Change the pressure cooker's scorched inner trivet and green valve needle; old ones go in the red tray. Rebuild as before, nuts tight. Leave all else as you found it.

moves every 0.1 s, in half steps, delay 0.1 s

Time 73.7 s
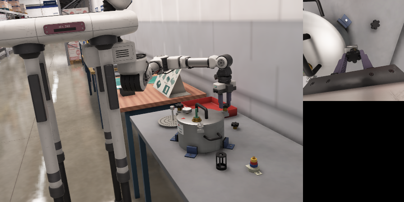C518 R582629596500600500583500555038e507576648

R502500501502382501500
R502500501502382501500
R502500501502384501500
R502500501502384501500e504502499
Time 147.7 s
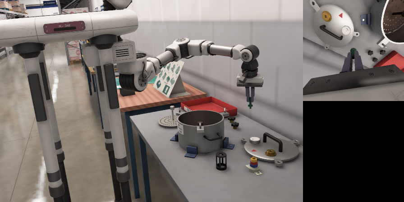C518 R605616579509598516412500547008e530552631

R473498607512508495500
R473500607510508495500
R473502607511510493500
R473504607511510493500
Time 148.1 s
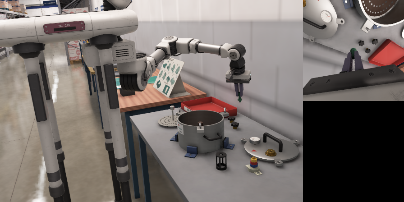C518 R600615599513597522415500552008e518550638

R473506607512510493500
R474506607512510493500
R473508605511510493500
R473510605511508493500
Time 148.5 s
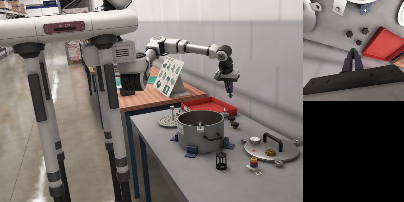C518 R594617625522593530420500559008e498550647

R473512607511508493500
R473514605509510492500
R473514605509510492500
R473516605511510493500
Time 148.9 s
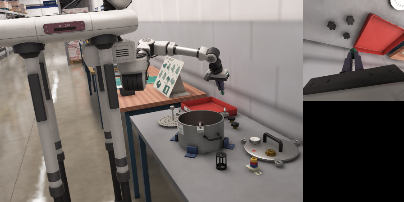C518 R588620648529589534424500565008e483553651

R473518605511510493500
R474518603509508490500
R474518603509508490500
R474520603509510490500
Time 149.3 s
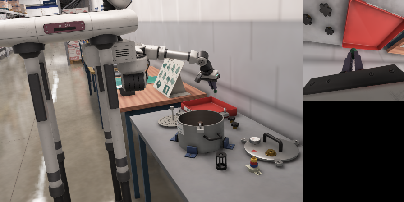C518 R584623668536585537428500569008e473557653

R474522603509510490500
R474524601509510492500
R474526601509508492500
R474528601509508490500
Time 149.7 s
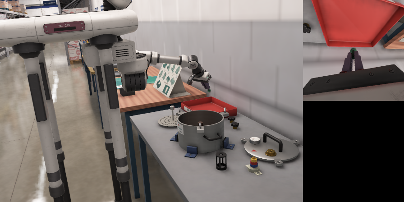C518 R578628693545580540434500575008e462566654

R475532599509510490500
R475536597509510490500
R477540591507508492500
R478544581507506492500
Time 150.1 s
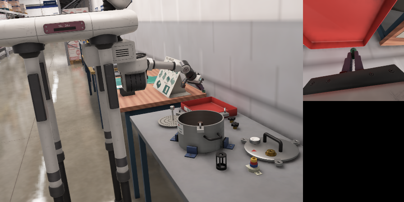C518 R573636714553574541440500580008e460576654

R485540556504504493500
R493532529503504497500
R499516510
hold
